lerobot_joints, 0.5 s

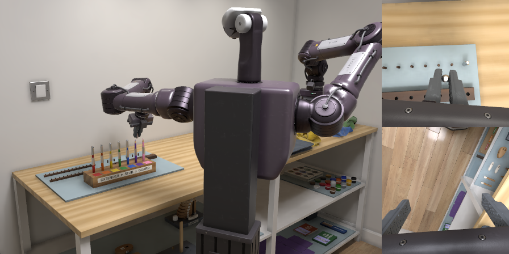R joints 142 25 -129 98 -72 43 154, 490 -150 278, 0 0 -100, 0 100 0, 110. L joints 46 86 -41 81 -73 -25 -46, 477 656 131, 28 40 -87, 82 -58 0, 10. Torso joints 722. Base. Camera -1082 -291 621, 89 38 -24, 39 -92 0
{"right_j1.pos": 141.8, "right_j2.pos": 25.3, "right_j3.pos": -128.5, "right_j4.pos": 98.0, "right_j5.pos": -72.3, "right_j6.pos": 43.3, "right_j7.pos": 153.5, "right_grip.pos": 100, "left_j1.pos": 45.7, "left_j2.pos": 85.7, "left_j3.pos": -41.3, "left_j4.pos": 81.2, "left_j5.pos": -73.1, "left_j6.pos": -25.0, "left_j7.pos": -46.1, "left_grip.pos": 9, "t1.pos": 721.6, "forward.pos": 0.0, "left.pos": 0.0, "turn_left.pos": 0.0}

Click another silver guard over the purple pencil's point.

{"right_j1.pos": 141.8, "right_j2.pos": 25.1, "right_j3.pos": -128.6, "right_j4.pos": 97.7, "right_j5.pos": -72.3, "right_j6.pos": 43.4, "right_j7.pos": 153.4, "right_grip.pos": 100, "left_j1.pos": 45.6, "left_j2.pos": 113.4, "left_j3.pos": -47.0, "left_j4.pos": 113.4, "left_j5.pos": -72.8, "left_j6.pos": -11.1, "left_j7.pos": -23.6, "left_grip.pos": 0, "t1.pos": 720.4, "forward.pos": 0.1, "left.pos": -0.1, "turn_left.pos": 0.0}
